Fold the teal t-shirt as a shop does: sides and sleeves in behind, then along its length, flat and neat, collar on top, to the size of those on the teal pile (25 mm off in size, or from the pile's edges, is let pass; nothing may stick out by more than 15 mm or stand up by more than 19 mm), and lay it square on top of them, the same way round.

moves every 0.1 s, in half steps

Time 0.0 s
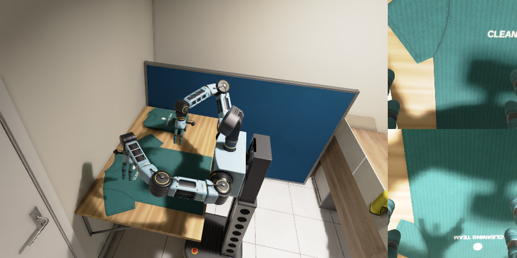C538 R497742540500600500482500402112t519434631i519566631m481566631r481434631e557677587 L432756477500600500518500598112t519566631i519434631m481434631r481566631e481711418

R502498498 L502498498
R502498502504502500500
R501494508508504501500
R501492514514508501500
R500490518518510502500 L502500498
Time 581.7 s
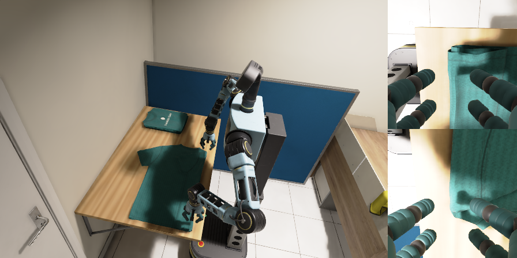C538 R546787567499600500401499516035t518474631i519525631m481525631r481475631e575683617 L522786424499600499401499516034t519525631i519475631m481475631r481525631e571703374

B528527536
B526525532
L496502496500500498500 B516515520
hold
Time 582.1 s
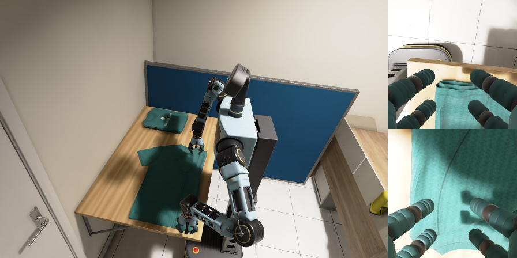C538 R524787552501600501400501507035t518474631i519525631m481525631r481475631e552684607 L513788408501600500400501507034t519525631i519475631m481475631r481525631e570703364

hold
R515500513
hold
hold
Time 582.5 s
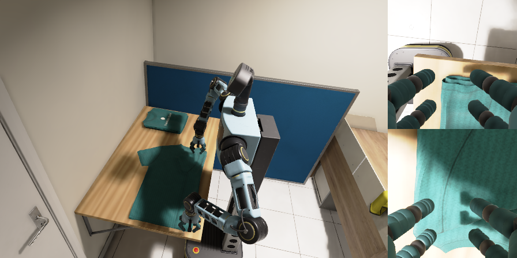C538 R528787555499600499400499507035t518474631i519525631m481525631r481475631e553683608 L517786411500600499400500507034t519525631i519475631m481475631r481525631e570703365

hold
hold
hold
hold
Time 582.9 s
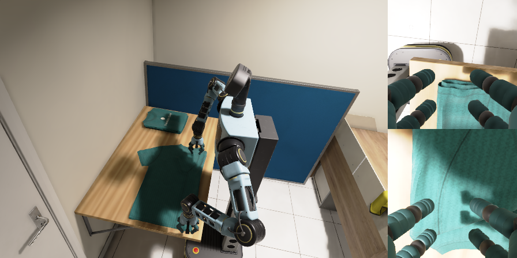C538 R526787554500600500400500507035t518474631i519525631m481525631r481475631e553683607 L515787410500600500400500507034t519525631i519475631m481475631r481525631e570703365

hold
hold
hold
R484492499500498500500i500501500m500501500r500499500 L486494503500502500500t500501500i500499500m500499500r500501500
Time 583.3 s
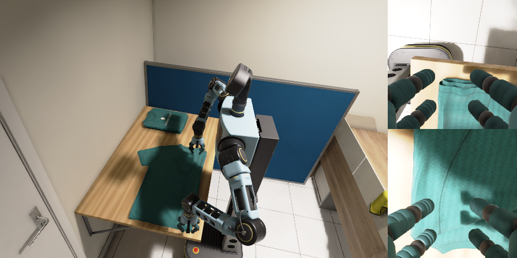C538 R527787554500600500400500507035t518474631i519525631m481525631r481475631e553683607 L515787410500600499400500507034t519525631i519475631m481475631r481525631e570703365

R470484501500496500500 L471488510
R451474504500494500500 L454480516500504500500
R440470503500494500500 L444476521500506500500
R426466502500492500500 L434474524500506500500
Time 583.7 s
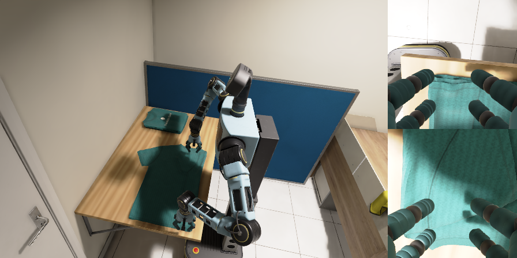C538 R520783554500600500400500504036t518474631i519526631m481526631r481474631e551683607 L509784412500600499400500509036t519526631i519474631m481474631r481526631e565707366

R417464503500492500500 L429472528502506500500
R411462503500490500500 L421470531502508500500
R405462502500490500500 L417468537502508500500
R398464499500490500500 L412470541500510500500
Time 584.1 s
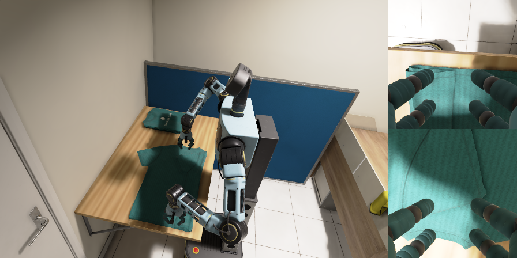C538 R505777555501600500400501499036t518474631i519526631m481526631r481474631e545682606 L496779417501600500401501514036t519526631i519474631m481474631r481526631e555715371

R392468499500490502500e436498478 L410470545500508500500
R388472499500488502500 L408472548500506502500
R386474498500486502500 L407474552502504502500
R384478496500486500500 L407476554e403512550
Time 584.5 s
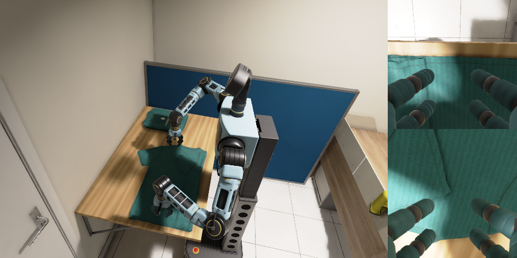C538 R485772555501600500400501492036t518474631i519526631m481526631r481474631e534682602 L479774425501600500402501517036t519526631i519474631m481474631r481526631e541722380

R384480494500486502500 L409476557e396494543
R384482492502486502500 L411476559e399488550
R386482490502486502500 L413478561e405484554
R389484489500486502500 L416480563e413482559
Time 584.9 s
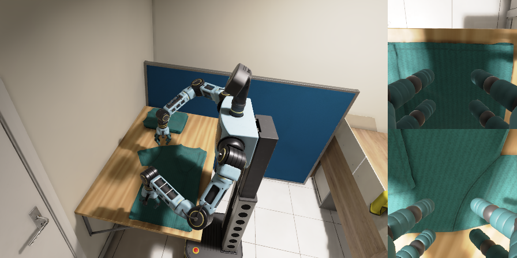C538 R465769554501600500401501484036t518474631i519526631m481526631r481474631e522683595 L464771436501600500402501518036t519526631i519474631m481474631r481526631e524721389

R393486489500486502500 L421482562
R399488489500486502500 L427482560
R405490490502488502500 L433484559
R412492491502488502500 L441488555500500502500
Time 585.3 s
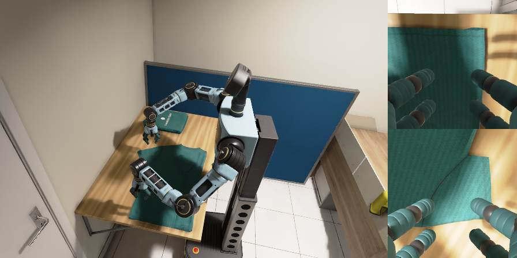C538 R447767552501600500403501476036t518474631i519526631m481526631r481474631e511685584 L450768446501600500402501518036t519526631i519474631m481474631r481526631e511718400

R423496489502490502500 L447490552
R433498490500492502500 L454492544
R446500493502494502500 L463494537
R466500495 L478496524
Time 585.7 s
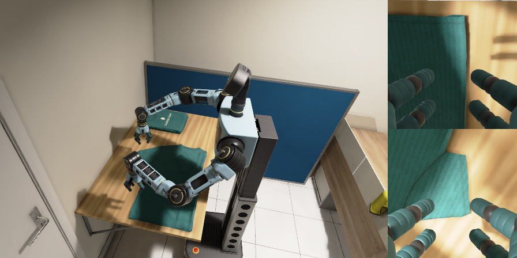C538 R434767550501600499404501471036t518474631i519526631m481526631r481474631e503687572 L441767454501600500402501518036t519526631i519474631m481474631r481526631e504715410

R486498499502498502500
R498498500
hold
hold
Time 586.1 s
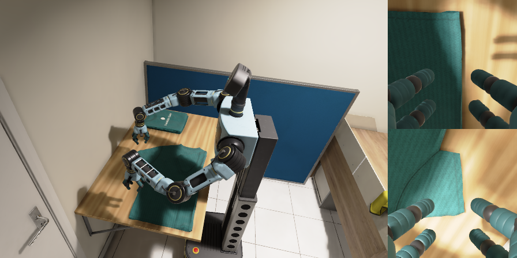C538 R432767550501600500405501470036t518474631i519526631m481526631r481474631e502687569 L440767456500600500402500518036t519526631i519474631m481474631r481526631e503714411

hold
hold
hold
R506498499
hold
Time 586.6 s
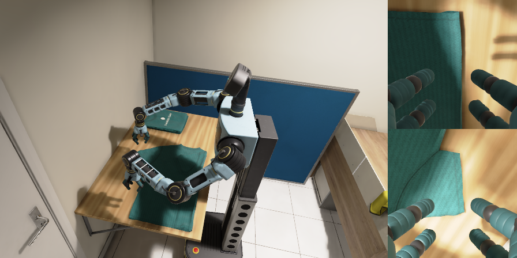C538 R432767550500600500405500470036t518474631i519526631m481526631r481474631e502687569 L440767456500600500402500518036t519526631i519474631m481474631r481526631e503714411

hold
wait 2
R502502498 L502502498
R504512498e497510494 L502512498e498514506
R504528500e496526496 L502528498e498530506
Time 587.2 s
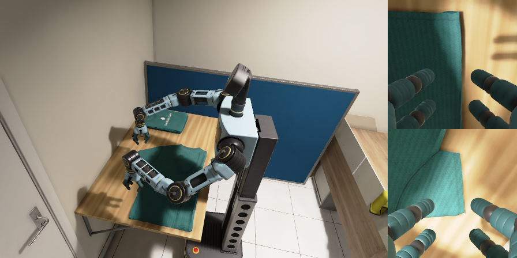C538 R432767550500600500405500470036t518474631i519526631m481526631r481474631e502688569 L440767456500600500402500518036t519526631i519474631m481474631r481526631e503715411

R504546500e496544496 L502546500e498546506
R502560500e497560492 L502560500e498552504
R502564498e497564490 L502566500e500556504
R502562498e499564492 L502562498e500556504
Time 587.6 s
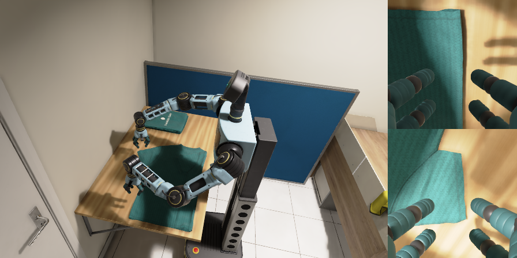C538 R432777550500600500405500470036t518474631i519526631m481526631r481474631e502696569 L440777456500600500402500518036t519526631i519474631m481474631r481526631e503723412

R504556500e499560494 L502558498e500556504
R504552500e498558496 L502554498e498554504
R504552500e498556496 L504552500e498554504
R502554498e499556494 L502552500e498554504
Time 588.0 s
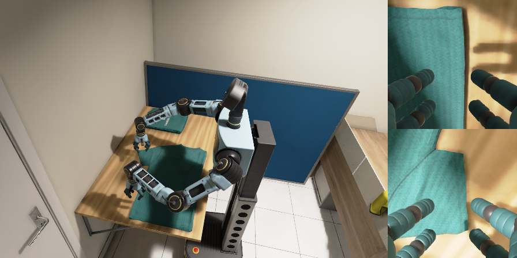C538 R432787550500600500405500470036t518474631i519526631m481526631r481474631e502706569 L440787456500600500402500518036t519526631i519474631m481474631r481526631e503733412

R502548498e498554496 L502548500e498552502
R502536498e500546500 L502538498e496546502
hold
R504506500
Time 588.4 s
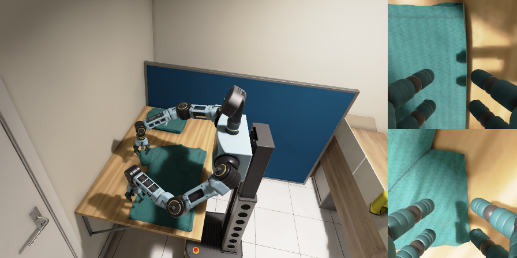C538 R432794550500600500405500470036t518474631i519526631m481526631r481474631e502714569 L440794456500600500402500518036t519526631i519474631m481474631r481526631e503741412

hold
hold
hold
hold
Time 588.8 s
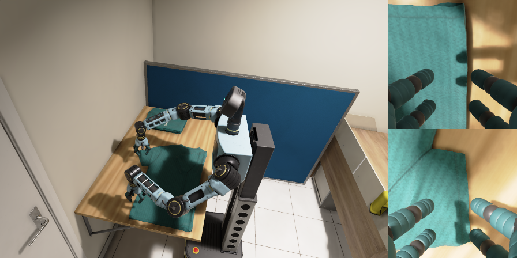C538 R432794550500600500405500470036t518474631i519526631m481526631r481474631e502714569 L440794456500600500402500518036t519526631i519474631m481474631r481526631e503742412

R502504502 L500504496
R501510506 L499510492
R499516510 L497516486
R497520512500500502500 L498520482
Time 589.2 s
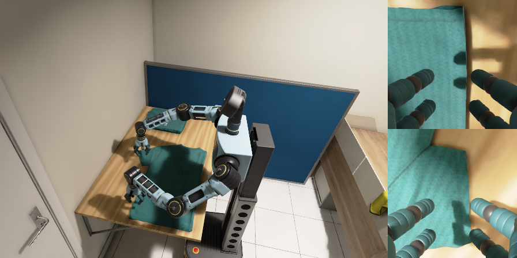C538 R432796551501600500405501470036t518474631i519526631m481526631r481474631e502715568 L439796454500600500402500518036t519526631i519474631m481474631r481526631e503742411

R495522514 L498522480
R495524516 L496524480
R495524516 L496526480
R497524516 L496524480
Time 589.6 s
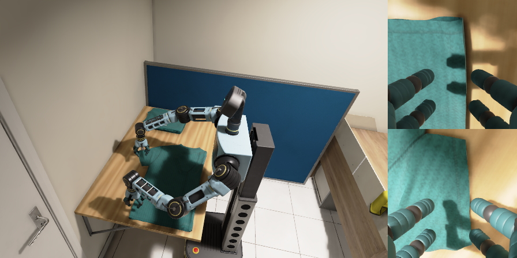C538 R430800554500600500405500470036t518474631i519526631m481526631r481474631e502718565 L438800451500600500402500518036t519526631i519474631m481474631r481526631e503742410

R497520512 L497520484
R499516510 L499516486
R501508506 L501510492
hold
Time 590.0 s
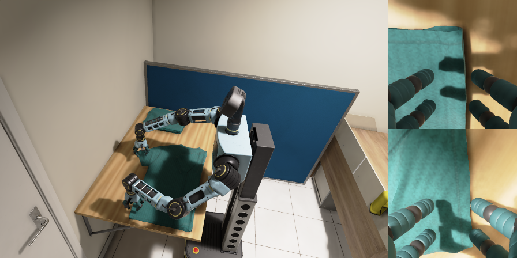C538 R429803555500600500405500470036t518474631i519526631m481526631r481474631e501720562 L437803449500600500402500518036t519526631i519474631m481474631r481526631e504742410

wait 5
R504496498
hold
hold
hold
R502500494500498500500 L500502498
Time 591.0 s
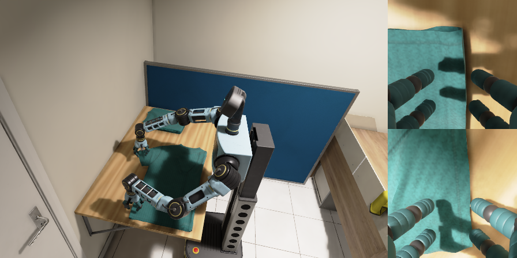C538 R429803555500600500405500470036t518474631i519526631m481526631r481474631e501720562 L437803449500600500402500518036t519526631i519474631m481474631r481526631e504742410

R501504490500494502500t500505499i500492498m500492498r500508498 L498506498
R499508488500492502500t500502500i500497500m500497500r500503500 L496510498
R499510490500492502500t500507499i500489498m500489498r500511498 L496514498
R501512492500492502500t500499501i500501501m500501501r500499501 L498516498
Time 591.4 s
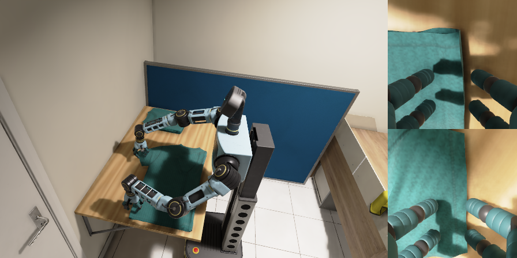C538 R428805554499600500406499466024t518479630i519519630m481519630r481481630e500721559 L436805448500600500402500518036t519526631i519474631m481474631r481526631e503742411

R501514492500492502500 L500514498
R502516496i500505501 L502514498
R502516498 L502512500
R506514501 L502512500
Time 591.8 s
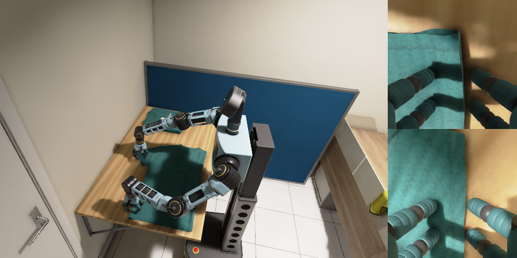C538 R428808553498600499407498463031t518477631i519523631m481523631r481477631e500723554 L436808448500600500402500518036t519526631i519474631m481474631r481526631e503742412

R506510499m500501500r500499500 L502508500
hold
hold
L502502500
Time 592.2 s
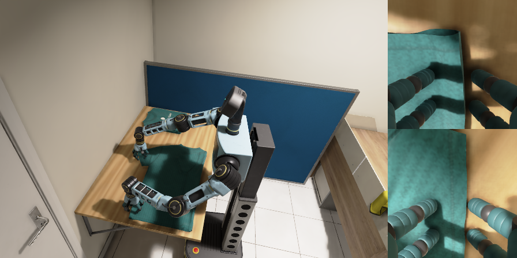C538 R428809553498600499407498463031t518477631i519524631m481523631r481478631e500724550 L436809448500600500402500518035t519526631i519474631m481474631r481526631e503742412

Rt501499500r500498500
hold
R506502499
Rr500498501 Li500499501
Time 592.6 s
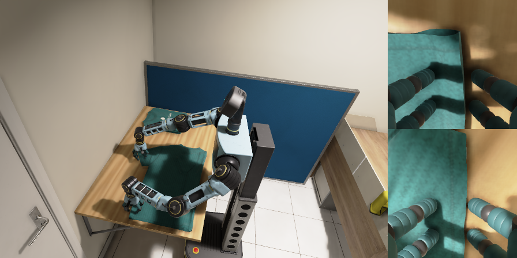C538 R428809553499600500407499463031t519477631i519524631m481523631r481477631e500724549 L436809448500600500402500518035t519526631i519474631m481474631r481526631e503742412

hold
hold
R508502501t500504500i500495500m500495500r500504500 L506502499t500495500i500505500m500504500r500495500
R510502503 L508502499
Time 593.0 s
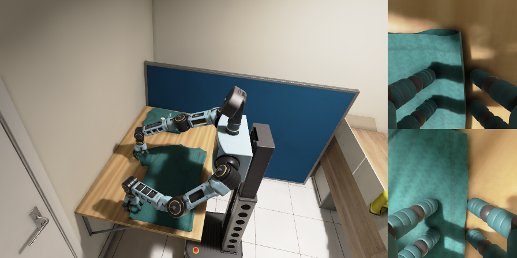C538 R428809553499600500407499463027t519479631i519522631m481522631r481479631e500724550 L437809448500600500402500518031t519524631i519476631m481476631r481524631e503742412

R512502503t500504500m500495500r500504500 L510502499t500495500i500505500m500504500r500495500
R512502503t500504500i500495500m500495500r500504500 L510502499t500495500i500505500m500504500r500495500
R512502503t500504500i500495500m500495500r500504500 L508502497t500495500i500505500m500504500r500495500
R512502503t500504501i500495500m500495500 L508502497t500495500i500505500m500504500r500495500
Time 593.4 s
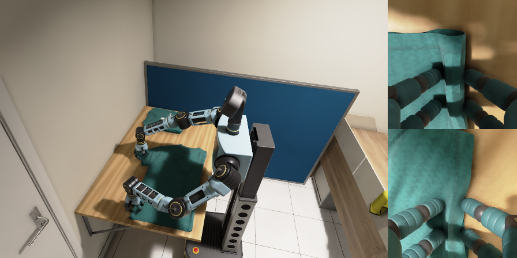C538 R430809554499600500407499463016t519484630i519516631m481516631r481484630e501723557 L438809448500600500402500518020t519517631i519481631m481481631r481518631e504743411

R512502503t500504501i500495500m500495500r500503501 L508502497t500495500i500504500m500504500r500495500
R510502503t500504501i500495500m500495500r500503501 L508502499t500495500i500504500r500495500
R510502503t500504500i500495500m500495500r500503501 L508502499t500495500i500504500m500504500r500495500
R510502503t500505500i500495500m500495500r500504500 L508502499t500495500i500504501m500503501r500495500
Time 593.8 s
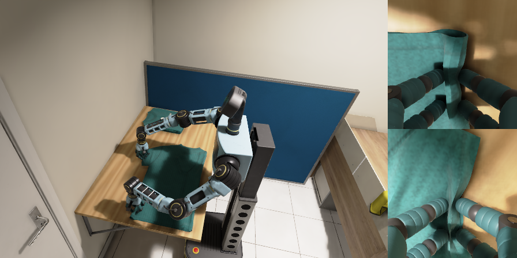C538 R431809554498600500407498463005t519489631i519511631m481511631r481488631e502723560 L439809448500600500402500518010t519512631i519486631m481485630r481513631e505744410

Rt500505500i500495500m500495500r500504500 L510502499t500495500i500504501m500503501r500495500
R506502501t500505500i500495500m500494500r500504500 L510502499t500495500i500504500m500504500r500495500
Rt500505500i500494500m500494500r500504501 Lt500495500i500505500m500504500r500495500
Rt500500499i500493499m500494499r500504500 L504504498t500494500i500505500m500504500r500495500
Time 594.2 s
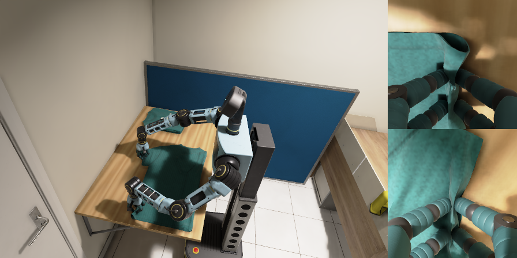C538 R431808554498600500407498463001t519492632i519509633m481507632r481490632e502723562 L440808448500600500402500518001t519507632i519490631m481489631r481508631e506744409

Ri500497499m500493499r500506500 Lt500494500m500504501r500494500
Rt500503499i500495498m500495498r500503499 Lt500498499i500501500m500505500r500494499
Rt500515494i500479489m500479489r500519490 Lm500506499r500492499
Rt500525486i500465475m500465474r500534476 Lt500491496i500510496m500510496r500489495
Rt500531478i500456462m500457461r500543464 Lt500479489i500527485m500526485r500472483
Rt500531479m500457462 Lt500470481i500539471m500539471r500460468
Rr500542465 Lt500468477i500543465m500543464r500457461
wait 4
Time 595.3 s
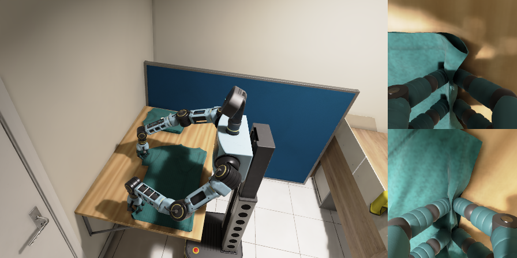C538 R431808554498600500407498463000t519492631i519508632m481506632r481491632e502723562 L441808448500600500402500518000t519506632i519490632m481490632r481507633e506744409

R506494499502500500500 L502500498
R508482499504500498500 L504496498
R512472499506502501500 L504492498
R516464497508502501500 L508488499500500502500
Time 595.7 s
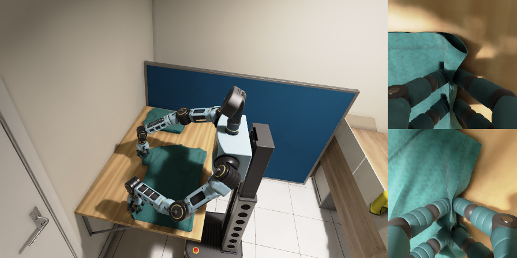C538 R432806554498600502407499463000t519492631i519508632m481506632r481491632e503721565 L441808448500600500402500518000t519506632i519490632m481490632r481507633e506744408

R518460498508502503500 L508484499
R520458496508502503500e507468535 L510482497
R520456496508504505500e507466535 L510482497
R524456496510506505500 L510484497502500502500
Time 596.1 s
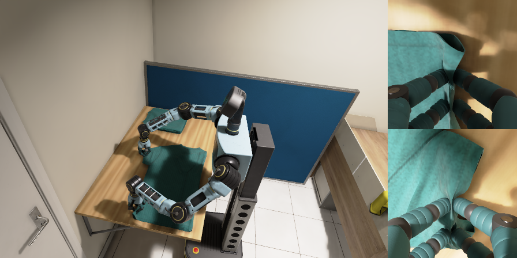C538 R435799554496600507406499465000t519492631i519508632m481506632r481491632e504716573 L442805447499600500402499518000t519506632i519490632m481490632r481507633e507745406

R526454496510506505500 L512484497
R529454494510508505500 L514482497502500504500
R531452495508508505500 L514480497
R535452493510510505500 L514480497500500504500
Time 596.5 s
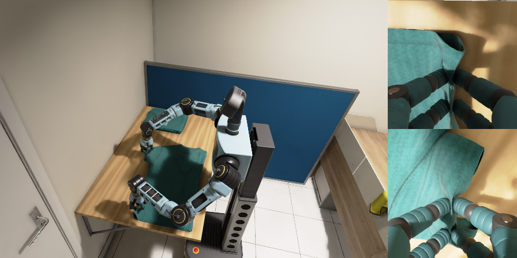C538 R440791553493599513405497469000t519492631i519508632m481506632r481491632e507710579 L444802447497600501402497518000t519506632i519490632m481490632r481507633e508745403

R537452493510510505500 L516480497500500504500
R541452493510512505500 L518482496502500504500
R543454492510514505500 L520482496502500504500e515508487
R545454492510516505500 L520482496501500506500
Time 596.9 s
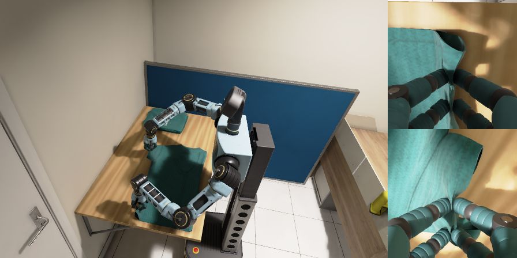C538 R446783552490598520403495476000t519492631i519508632m481506632r481491632e510706584 L447799447495600501402494518000t519506632i519490631m481490632r481507633e511746400

R549458490508516505500 L522482496501500506500
R551458490508516505500e513476517 L524482496501500506500
R555462489508518503500 L526484496501500506500
R557464491508520503500 L527484494501500506500
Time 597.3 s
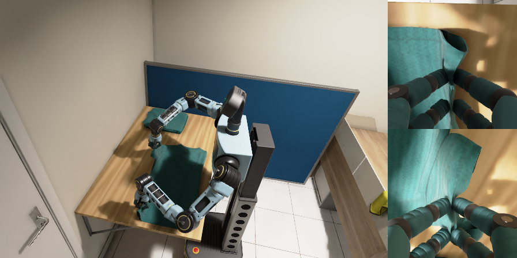C538 R455776551490596525401493485000t519492631i519508632m481506632r481491632e513702588 L450796446490600502402490518000t519506632i519490631m481490632r481507633e514747396

R559468489508520505500 L527488494501500508500
R561470489506522504500 L527488494501500508500
R563476487506522504500 L528490496501500508500
R565480489504522504500 L529492494501500508500
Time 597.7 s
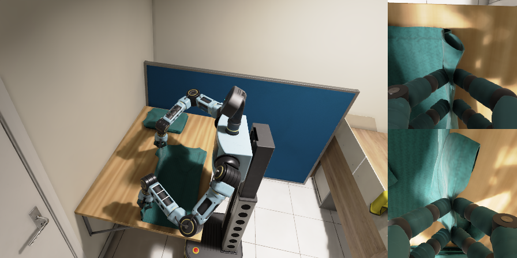C538 R465771549490595530401490497000t518492631i519508632m481506632r481491632e516700591 L455794445486599503403485518000t519506632i519490631m481490632r481507633e518747392

R567484488504522504500 L529494494501500508500
R567488488502522504500 L531494495501500508500m500542465
R567494488502524504500e511494511 L531496495501500508500
R567500490500524504500e511496509 L531498495503500508500
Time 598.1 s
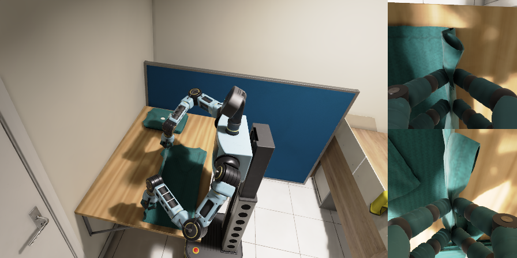C538 R476769547491594532401487510000t518492631i519508632m481506632r481491632e519700594 L459793445480598503404480518000t519506632i519490631m481490632r481507633e522748388

R567504490500524504500e513502511 L531500495503500508500
R567508490500522504500 L529500494501500510500
R565512489498522504500 L529502494501500510500
R563516487496522506500 L529506494501500508500
